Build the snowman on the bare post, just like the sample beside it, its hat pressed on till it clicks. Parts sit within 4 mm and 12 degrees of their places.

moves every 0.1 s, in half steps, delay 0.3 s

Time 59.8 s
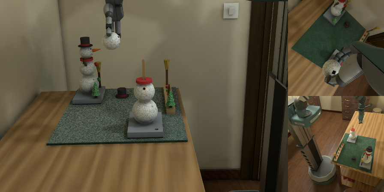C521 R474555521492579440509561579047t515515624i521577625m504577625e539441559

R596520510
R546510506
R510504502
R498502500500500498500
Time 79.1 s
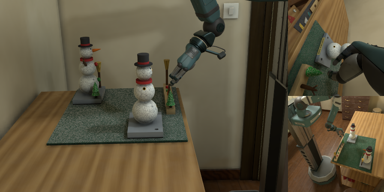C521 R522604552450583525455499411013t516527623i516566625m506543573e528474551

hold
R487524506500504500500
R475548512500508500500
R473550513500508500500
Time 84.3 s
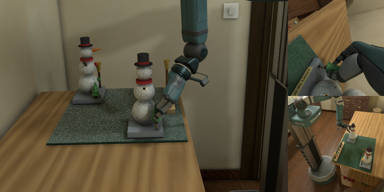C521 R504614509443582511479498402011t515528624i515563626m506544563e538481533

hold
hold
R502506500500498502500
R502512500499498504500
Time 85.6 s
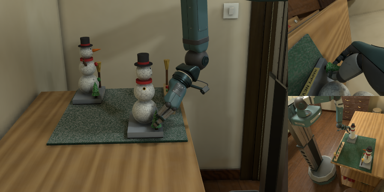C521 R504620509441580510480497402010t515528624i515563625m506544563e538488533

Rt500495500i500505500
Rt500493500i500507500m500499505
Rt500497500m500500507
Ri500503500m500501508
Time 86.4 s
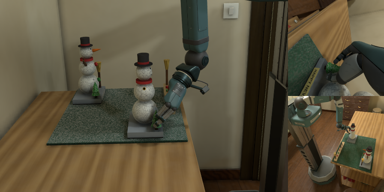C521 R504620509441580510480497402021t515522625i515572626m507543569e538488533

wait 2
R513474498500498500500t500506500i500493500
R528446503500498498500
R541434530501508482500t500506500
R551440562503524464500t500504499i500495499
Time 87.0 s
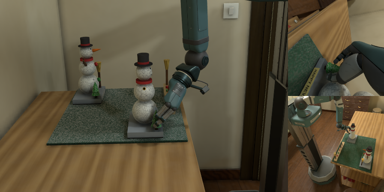C521 R504619509441580510480497402021t515522625i515572626m507543574e538488533

R552444583504536454500t500502500i500499500
R546450590505544452500
R528456591507548452500
R510462587506552456500
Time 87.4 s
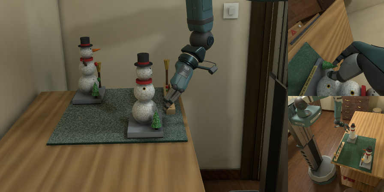C521 R514607517455588515471502404010t515529624i515564625m507544574e539473534

R495470584503554460500
R487482581503556464500
R482494574502558466500
R481502570502558466500
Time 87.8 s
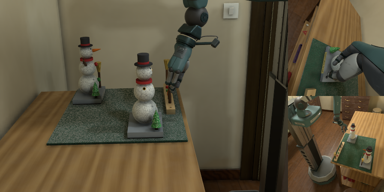C521 R520599534492596527444518419010t515529625i516565626m507544574e538455544

R479508569502558468500
R479512569502558470500
R479516567503558472500
R480518565503560474500
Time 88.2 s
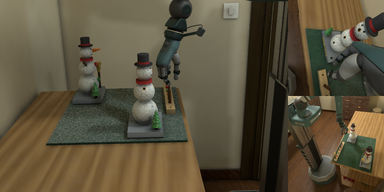C521 R518598548526593525423536447010t515530625i516565626m507544574e534450556

R478520565503560474500
R479518561502556476500
R486512540503534484500
R495504515501514494500
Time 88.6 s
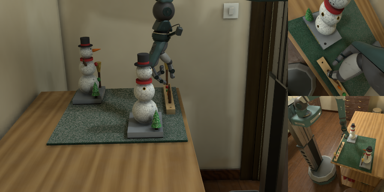C521 R515601561551585510417552483010t515530625i516565626m507544574e528453567

hold
hold
R506528499500498500500
R512556500
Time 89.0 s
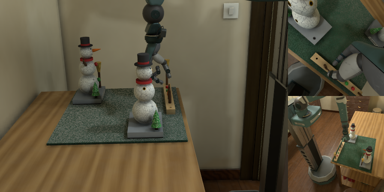C521 R513602567560580499420560501010t515530625i516565626m507544574e524457575

R518560499500498500500
R518542499
R514522501
hold
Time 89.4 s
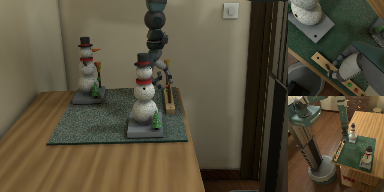C521 R515610567561580500420561501010t515530625i516565626m507544574e523462574

hold
hold
Rt500505500i500493500
hold
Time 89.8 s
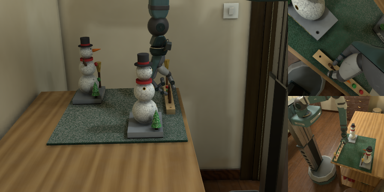C521 R517614567560580500420560500010t515530625i516565626m507544574e521467574

Rt500505500i501493500
Rt500505500i501492500
Rt500503499i501495498m500500499
Rt500504498i500495497m500500497
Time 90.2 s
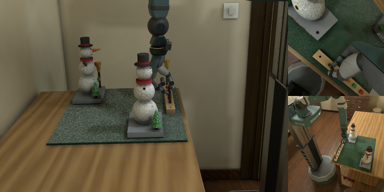C521 R517614567560580500420560500004t515533625i516559626m507544574e521467574

Rt500505498
Ri500496499m500500497
Ri500497500m500500497
Rm500500497
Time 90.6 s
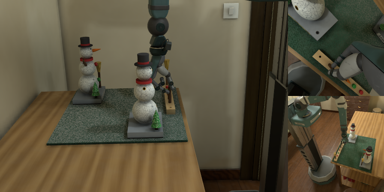C521 R517614567560580500420560500000t515536624i516554624m507544573e521467574

hold
R500500500500496500500
R501500496500474500500
R501500494500452500500
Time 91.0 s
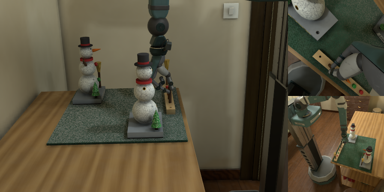C521 R517614567560580500420560500000t515536624i516553625m507544569e521467574

R501500492500438500500
R503500492500436500500
R503500494500436500500
R503500494500436500500t500502500
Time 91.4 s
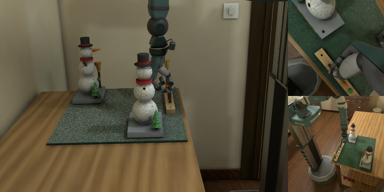C521 R517614567559580513422560483000t515536624i516553625m507544569e522467572

R505500495500436500500
R505500495500436500500
R505500495500436500500
R507500497500438500500t500502500
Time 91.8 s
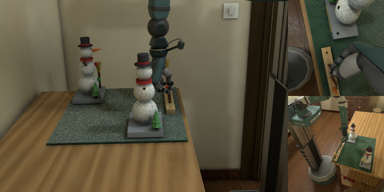C521 R517614566547580538438560450000t516538624i517552625m507544569e523467568

R507500497500438500500
R507500497500436500500t499503501i500499501m500500506
R509500498500436500500t499504501
R508500499500436500500t499503500
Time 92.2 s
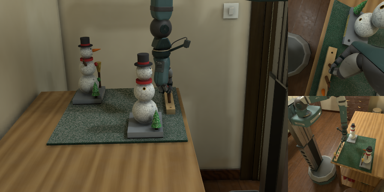C521 R518614566526580554466560428000t516539624i517552625m507544569e524467565

R506500499500436500500t500506498i501494498m499500500
R504500501500444500500m500500497
R502500500500468500500t499506498
Rm500500497
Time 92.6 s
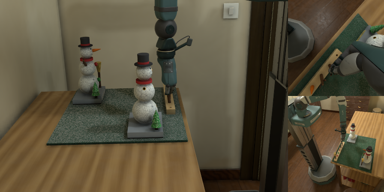C521 R518614566499580560501560420000t516540625i516553626m507544574e525467562

Rm500500497
R500500500500500500500
R498500500500496500500t499505498
R498500502500494500500m500500499
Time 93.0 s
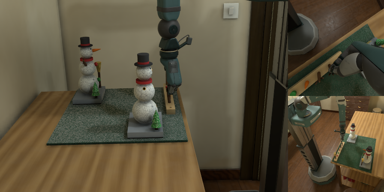C521 R519614566487580559517560422000t517541625i517552626m506544571e525467560

Ri501496499
Rt498504498
hold
hold
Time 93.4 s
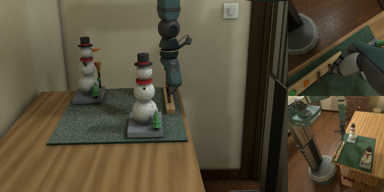C521 R519614566485580558519560422000t517541625i517552626m506544569e525467560

Rt498503499i500498499
Rt498497499i499505500m500500503
Rt498490500i498515502m500500505
Rt498488500i498517502m500500505
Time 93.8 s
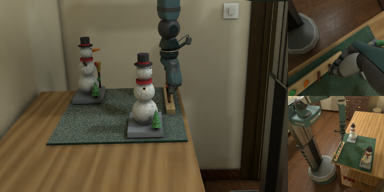C521 R519614566485580558519560422000t517540624i517551626m506544568e525467560

Rt498489500i498515500
Rt497491500i499509499
Rm500500501
Ri500500499
